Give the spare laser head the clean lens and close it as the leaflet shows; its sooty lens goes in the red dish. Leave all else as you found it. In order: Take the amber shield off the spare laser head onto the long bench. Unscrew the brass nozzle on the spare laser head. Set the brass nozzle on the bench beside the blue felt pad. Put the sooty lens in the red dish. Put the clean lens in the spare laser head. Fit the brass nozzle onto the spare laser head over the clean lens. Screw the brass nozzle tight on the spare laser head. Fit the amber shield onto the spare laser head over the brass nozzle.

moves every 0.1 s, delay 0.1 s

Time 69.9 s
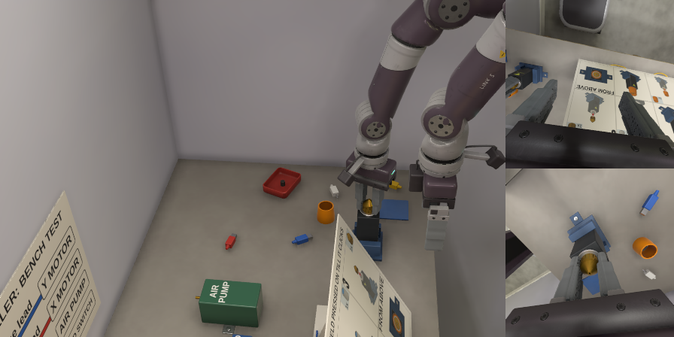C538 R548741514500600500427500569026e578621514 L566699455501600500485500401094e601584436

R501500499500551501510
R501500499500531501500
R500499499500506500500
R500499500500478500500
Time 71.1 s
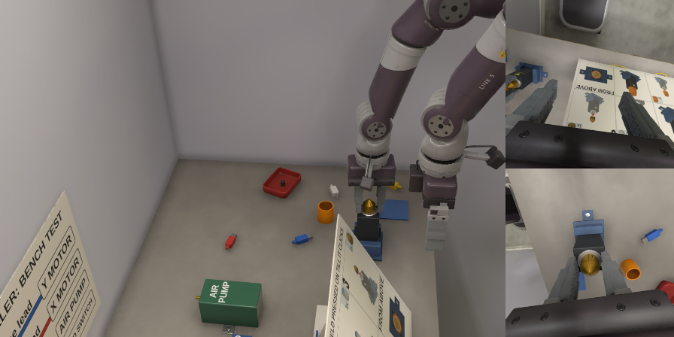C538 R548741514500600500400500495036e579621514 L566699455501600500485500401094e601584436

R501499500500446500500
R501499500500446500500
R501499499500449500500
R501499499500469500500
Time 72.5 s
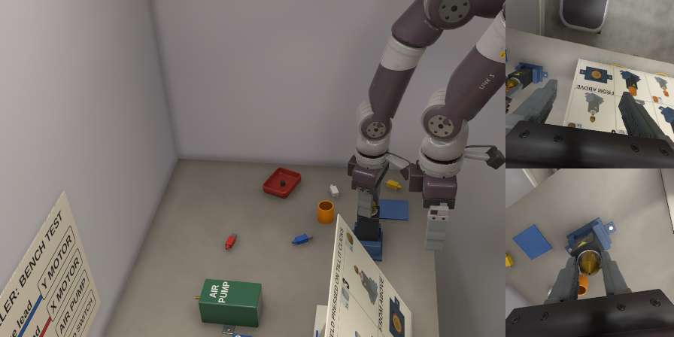C538 R548741514500600500439500421036e578621515 L566699455501600500485500401094e601584436

R501499499500554500500
R501499499500555500500
R501499499500553500500
R501499499500542500500
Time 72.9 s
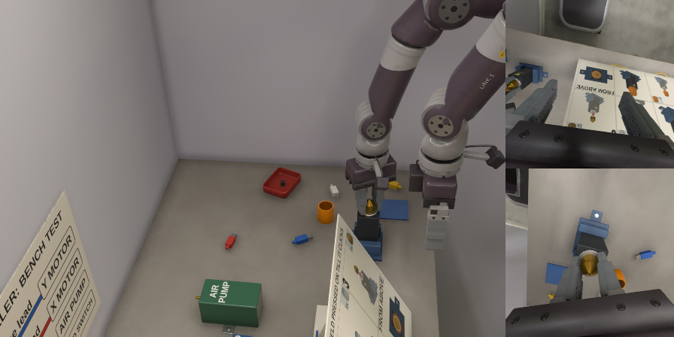C538 R548741514500600500400500492026e578621514 L566699455501600500485500401094e601584436

R501499499500532500500
R501499499500528500500
R501499499500527500500
R501499499500527500500
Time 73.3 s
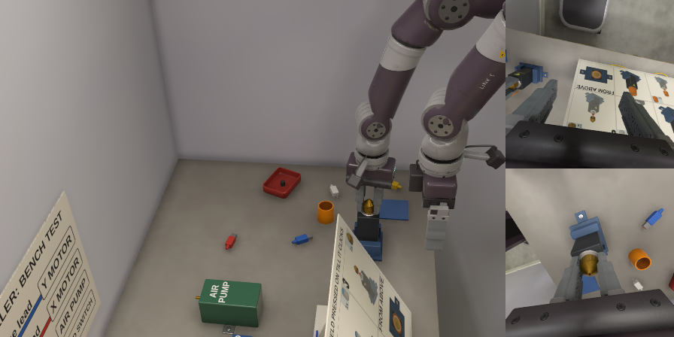C538 R548741514500600500409500541026e578621514 L566699455501600500485500401094e601584436

R501499499500527500500
R501499499500528500500
R501499499500527500500
R501499499500520500500
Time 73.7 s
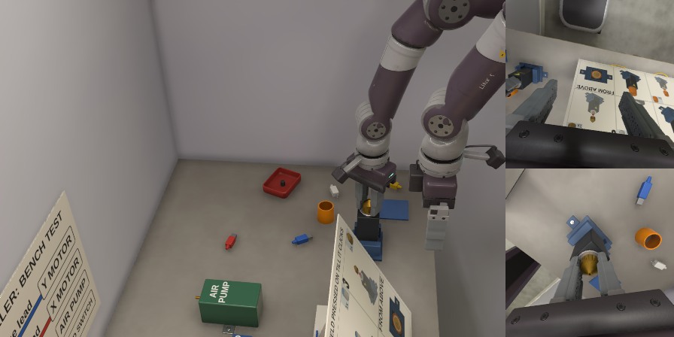C538 R548741514500600500433500575027e578621514 L566699455501600500485500401094e601584436

R501499500500494500500
hold
hold
hold
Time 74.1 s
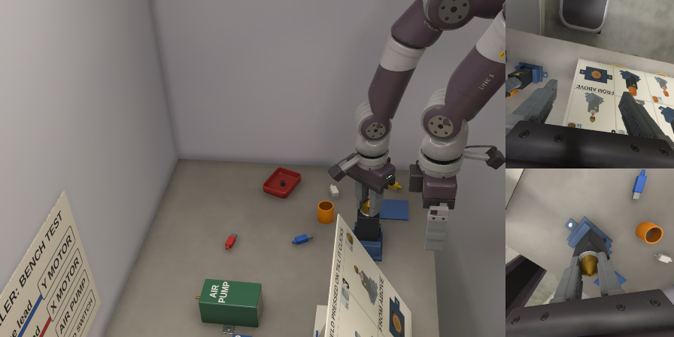C538 R548741513500600500434500575027e578621514 L566699455501600500485500401094e601584436

hold
R502499500500500500516
hold
hold
hold
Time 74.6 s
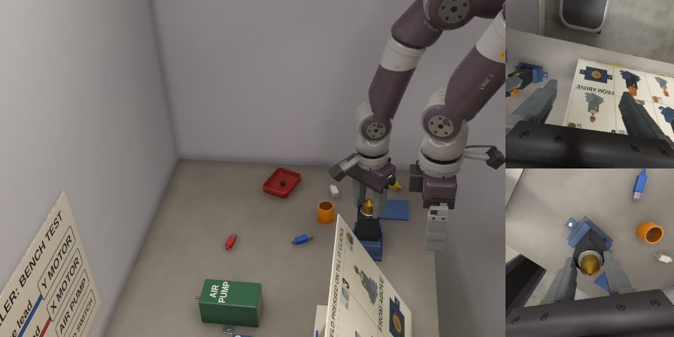C538 R548741513500600500434500575042e578621514 L566699455501600500485500401094e601584436

R500497500500499500500
R500488500500498500500
R499477501
R495469506500499500500
R489469513
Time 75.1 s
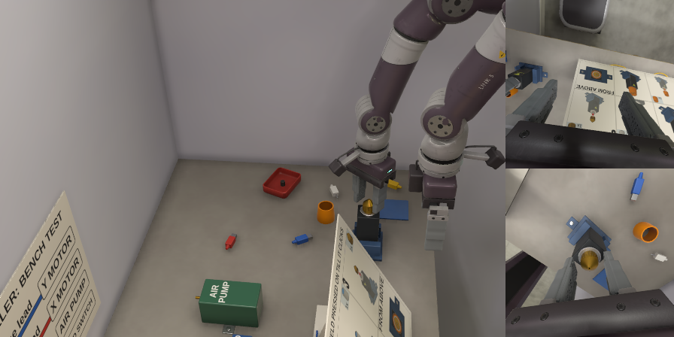C538 R548735514500600500432500573042e581614515 L566699455501600500485500401094e601584436

R480483523500502500500
R473502531500503500500
R471518533501503500500
R473529531501502500526
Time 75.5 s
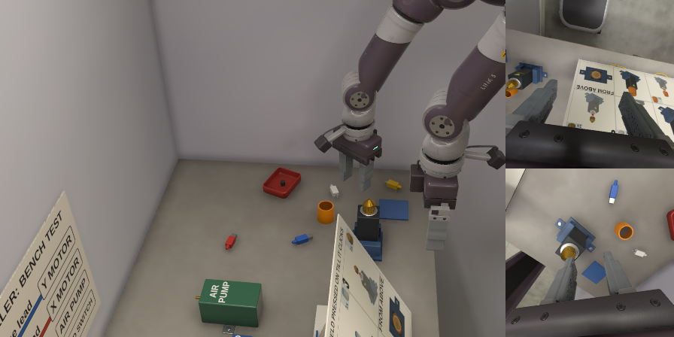C538 R538730525500600499434501575042e578619523 L566699455500600500485500401094e601584436

R477536527
R481540522
R487540516501499501500
R491537510501498502500
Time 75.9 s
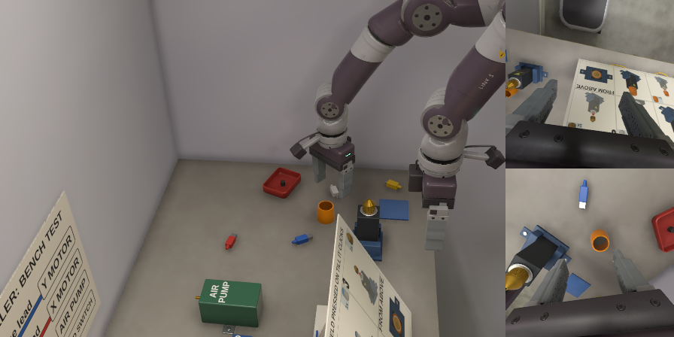C538 R529744535501600500435501576068e573633528 L566699455501600500485500401094e601584436

R495528505
R499518502
R501508500500500501500
hold
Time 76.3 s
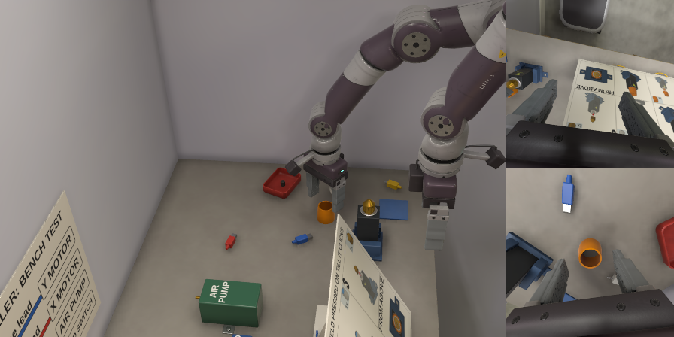C538 R527758539500600500433500575068e570647530 L566699455501600500485500401094e601584436

hold
hold
R501505500500500500492
R501511500
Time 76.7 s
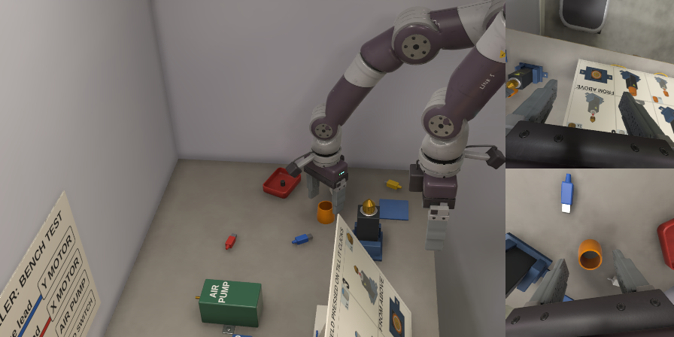C538 R527758539500600500433500575068e570646530 L566699455501600500485500401094e601584436

R502514500
R501513500
R502510500
R501506500
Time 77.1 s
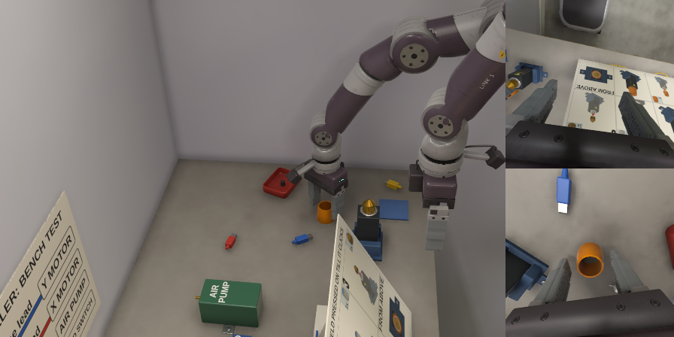C538 R527764539500600500433500575060e570653531 L566699455501600500485500401094e601584436

hold
R501500499
R501499499500500500460
R501499500500500500460
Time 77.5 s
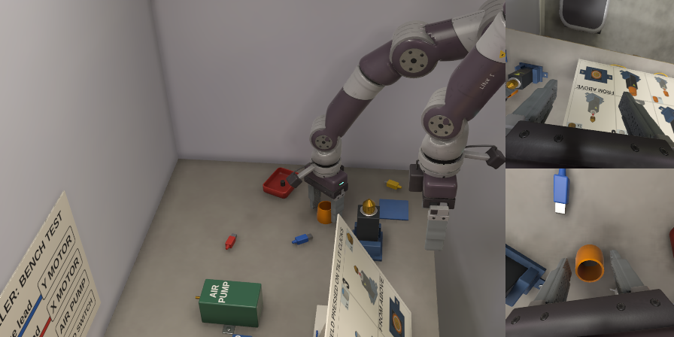C538 R527766539500600500434500575060e570654531 L566699455501600500485500401094e601584436

R501499500500500500460
R501499499500500500490
R501499499500500500490
R501499500500500500490
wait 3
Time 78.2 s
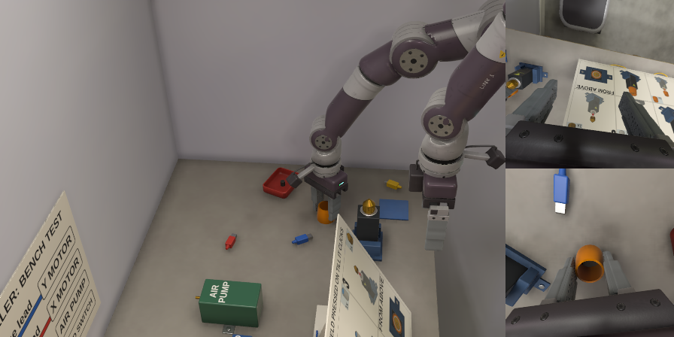C538 R527766539501600500434500575041e570654531 L566699455501600500485500401094e601584436

hold
R501489499
R501477499500502501500
R503465497500503500500
R505457495500503499500
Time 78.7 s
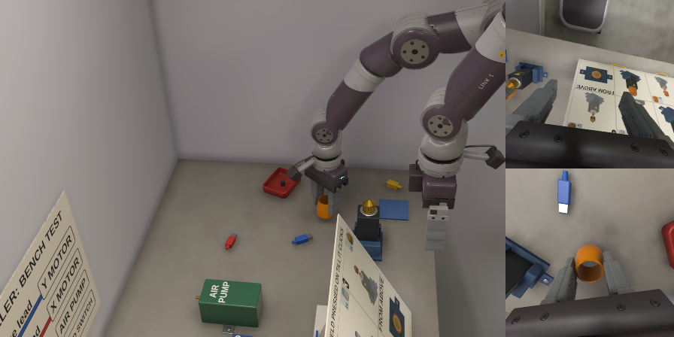C538 R527757538499600500435500576041e571645530 L566699455501600500485500401094e601584436

R509452491500503499500
R512452487
R517456482500501499500
R521460477
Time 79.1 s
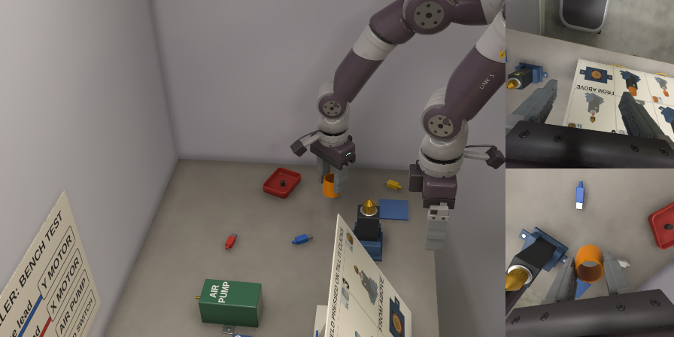C538 R532737533499600500438499578041e575625526 L566699455501600500485500401094e601584436

R526467472500498499500
R529476469500497499500
R529490468500496499500
R527504470499496499500
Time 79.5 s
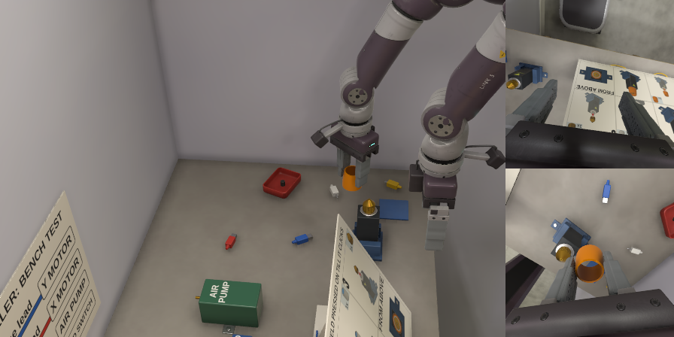C538 R542727522499600501436499576041e581613520 L566699455501600500485500401094e601584436

R520515479
R511521489
R505519496
R501512499
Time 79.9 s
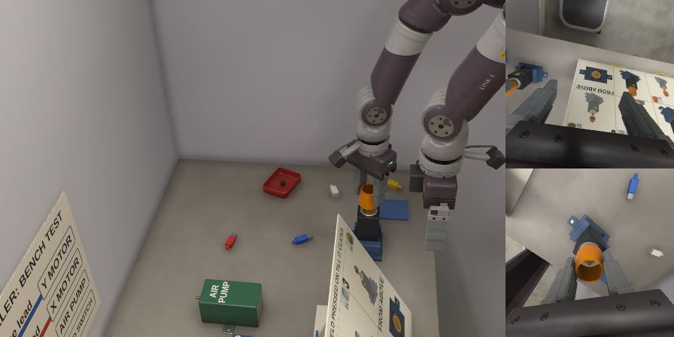C538 R548734514500600500433500575041e582615515 L566699455501600500485500401094e601584436

R501505500
R502501500
hold
hold
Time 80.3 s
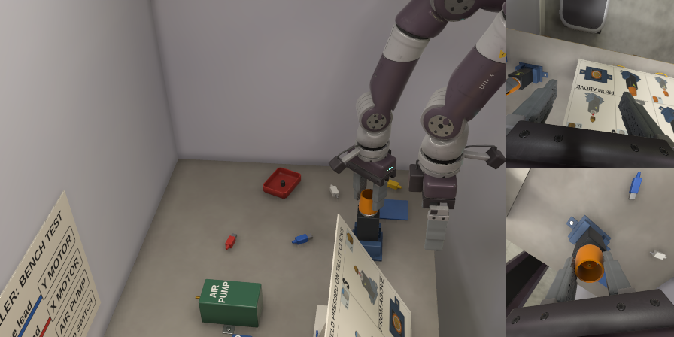C538 R548736514500600500433500575041e580617515 L566699455501600500485500401094e601584436

R501501499
R501503499
R501504500
R501505500
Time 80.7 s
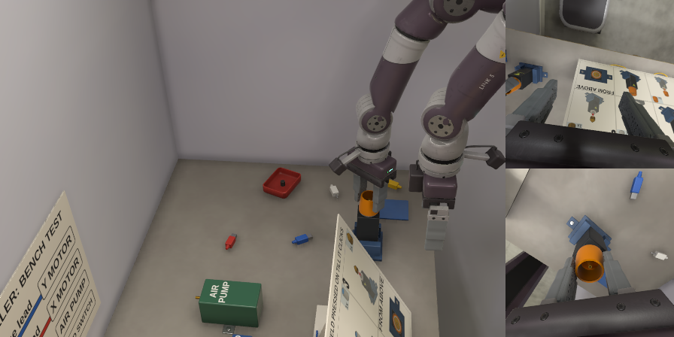C538 R548738513500600500433500575041e580618514 L566699455501600500485500401094e601584436

R501505500
R501505500
R501508500
R501510500
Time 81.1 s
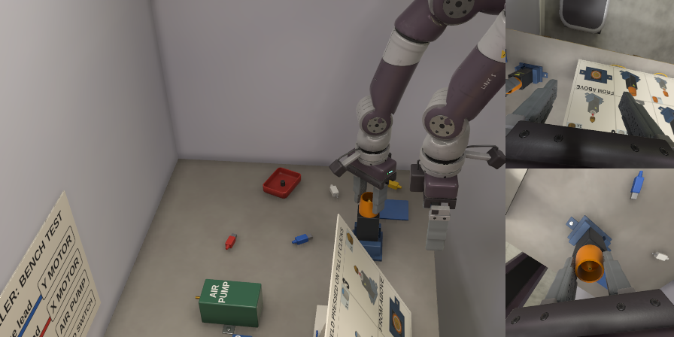C538 R548739514500600500433500575041e579619515 L567699455500600500485500401094e601584436

R501510500
hold
hold
hold
R501504500
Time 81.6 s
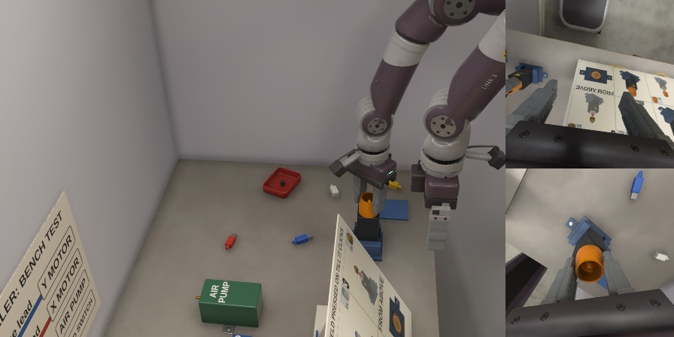C538 R548739514500600500434500575041e579619515 L567699454500600500485500401094e601584436

R501500500
R501499500
hold
hold
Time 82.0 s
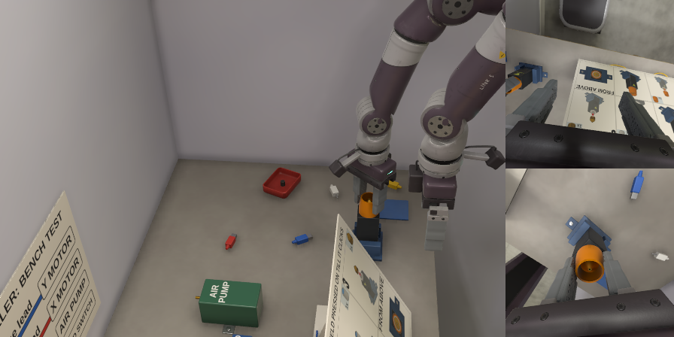C538 R548739514500600500434500575041e580619514 L566699455501600500485500401094e601584436

R501498500
R501497500
hold
hold
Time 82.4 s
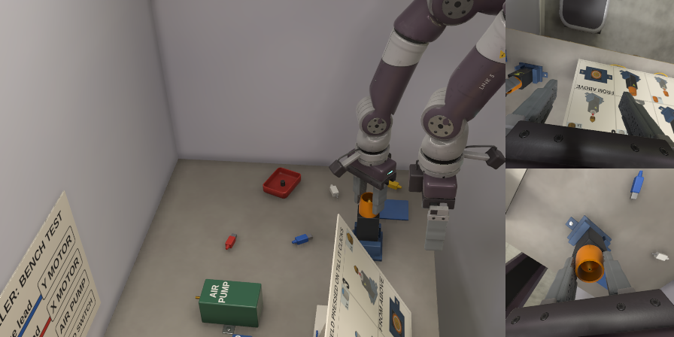C538 R548739514500600500434500575041e580619514 L566699455501600500485500401094e601584436

hold
R502499500
hold
hold
hold
R501499500
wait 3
R501499500500500500523
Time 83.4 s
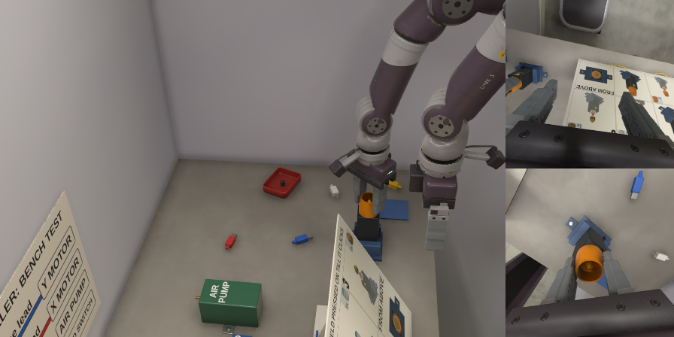C538 R548739514500600500434500575041e580619514 L566699455501600500485500401094e601584436

hold
hold
hold
R501497500500500500511
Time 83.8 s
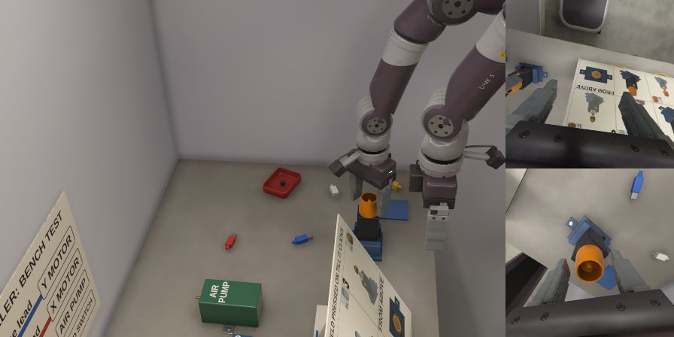C538 R548739514500600500434500575064e580619514 L566699455501600500485500401094e601584436

R501489500
R502479499
R504469499
R507466499500500500519
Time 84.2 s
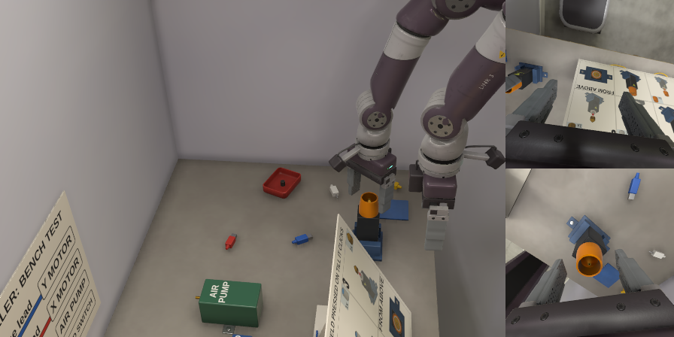C538 R549732514500600500434500575075e583612514 L566699455501600500485500401094e601584436

R517472498
R525480496
R527487496
R525492497
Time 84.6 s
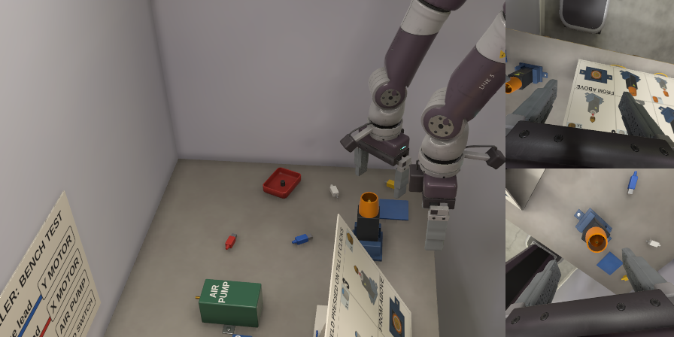C538 R555722512499600500433499575094e590604514 L566699455501600500485500401094e601584436

R518495498
R512497498
R506498499
hold
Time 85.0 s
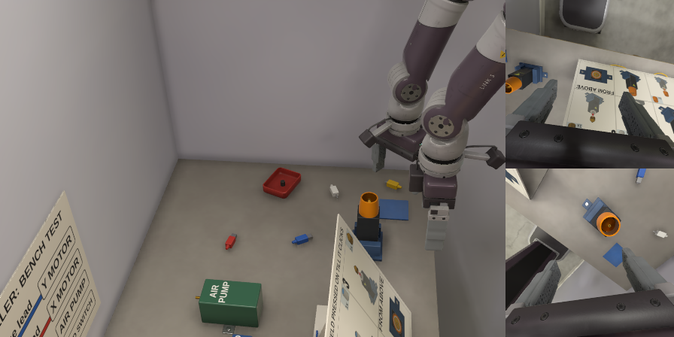C538 R563720511500600500434500575094e594600513 L566699455501600500485500401094e601584436

hold
hold
hold
hold
